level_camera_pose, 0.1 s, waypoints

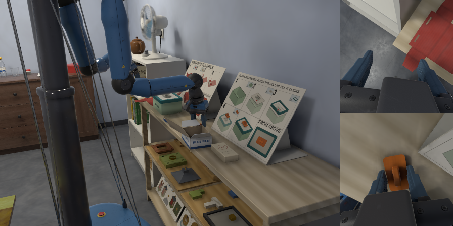R 122 491 1345, 10 98 18, 89 -1 -45, 40. L -253 376 1958, 20 91 37, 69 14 -71, 87. Base. Camera 520, -1 30 95, 100 4 0
R530623586510598518589499455040 L437594740520591537569514429087 B500500500

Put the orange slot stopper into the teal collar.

R530622586510598519589500454001 L437594740520591538569514429087
